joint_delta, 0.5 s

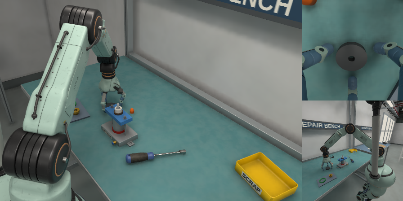R joints -40 43 85 -7 47 -103, 422 370 879, 0 -1 -100, -85 53 0, 75, tips 0 -43 146, 40 23 147, -41 24 146. Torso joints 277. Base. Camera -145 -513 1591, 57 61 -55, 74 -67 3

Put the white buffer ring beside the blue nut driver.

R510385561509553527493t500500500i496498500m504497500
